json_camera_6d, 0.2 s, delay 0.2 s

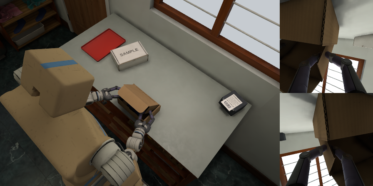R 54 112 1250, 36 -65 67, -90 -44 5, 0, tips 0 -5 145, 0 8 147. L -97 -15 1320, 89 -20 42, -43 -68 59, 0, tips 0 3 145, 0 -11 147. Base. Camera 1227, 2 -52 -85
{"right": {"position": [0.054, 0.112, 1.250], "rotation": [-0.267, 0.616, 0.741, -0.895, -0.443, 0.046], "gripper": 0.000, "thumb": [0.000, -0.005, 0.145], "index": [0.000, 0.008, 0.147]}, "left": {"position": [-0.097, -0.015, 1.320], "rotation": [-0.170, 0.703, 0.691, -0.432, -0.683, 0.589], "gripper": 0.000, "thumb": [0.000, 0.003, 0.145], "index": [0.000, -0.011, 0.147]}, "base": [0.000, 0.000, 0.000]}

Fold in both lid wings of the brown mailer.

{"right": {"position": [0.053, 0.112, 1.251], "rotation": [-0.266, 0.619, 0.739, -0.898, -0.439, 0.044], "gripper": 0.000, "thumb": [0.000, 0.009, 0.138], "index": [0.000, -0.022, 0.128]}, "left": {"position": [-0.112, -0.004, 1.310], "rotation": [-0.235, 0.593, 0.770, -0.321, -0.795, 0.515], "gripper": 0.007, "thumb": [0.000, 0.009, 0.145], "index": [0.000, -0.017, 0.146]}, "base": [0.000, 0.000, 0.000]}
